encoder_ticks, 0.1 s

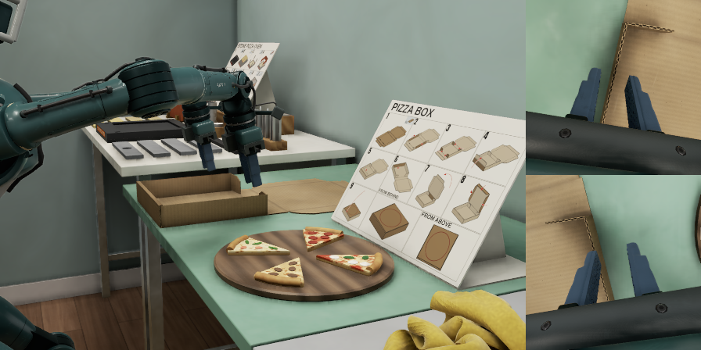R joints 109 24 -108 74 100 -77 47, 592 -135 897, 21 0 -98, 1 -100 0, 30. L joints 91 28 -81 80 79 -92 51, 576 138 878, 21 1 -98, 0 -100 -1, 28. Torso joints 256. Base. Camera 117 -1331 1198, 38 90 -22, 92 -39 0
3285,2324,818,2889,3190,1173,2585,30,3078,2366,1122,2954,2949,1007,2628,28,256,0,0,2048

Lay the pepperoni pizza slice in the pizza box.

3284,2321,817,2884,3189,1171,2582,30,3078,2364,1121,2951,2949,1007,2626,28,256,2,-1,2048
